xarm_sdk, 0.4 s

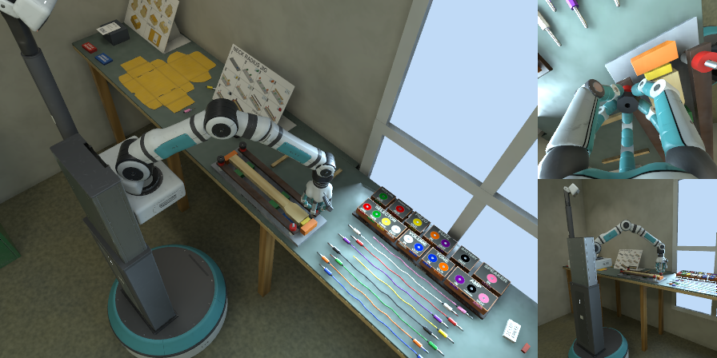R 542 -428 87, 0 0 -100, -16 99 0, 30, tips 0 -23 147, 23 -7 147, 14 19 147, -14 19 147, -22 -7 147. Base. Camera -278 -961 1446, 45 43 -78, 73 -69 3
arm.set_servo_cartesian([542.1, -428.4, 87.4, 179.9, -0.1, -170.8])
arm.set_gripper_position(161)
arm.move_thumb(0.0, -22.5, 146.8)
arm.move_index(22.8, -7.4, 146.7)
arm.move_middle(13.9, 18.6, 147.2)
arm.move_ring(-13.6, 18.6, 146.7)
arm.move_little(-22.3, -7.1, 147.3)
base.move(0.0, 0.0, 0.0)

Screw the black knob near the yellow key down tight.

arm.set_servo_cartesian([541.8, -428.9, 87.4, 180.1, 0.1, -216.0])
arm.set_gripper_position(65)
arm.move_thumb(0.0, -9.9, 139.5)
arm.move_index(4.9, -1.4, 136.2)
arm.move_middle(1.9, 4.0, 136.0)
arm.move_ring(-3.3, 4.1, 136.5)
arm.move_little(-2.2, -1.5, 135.3)
base.move(0.0, -0.2, 0.0)
